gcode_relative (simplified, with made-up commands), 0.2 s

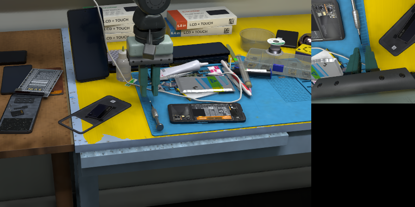R 609 -2 32, 0 0 -100, -100 1 0, 15. Camera 412 -1023 584, 18 85 -49, 98 -20 1

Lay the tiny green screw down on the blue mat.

G91 G1 X1.4 Y-0.2 Z-6.1
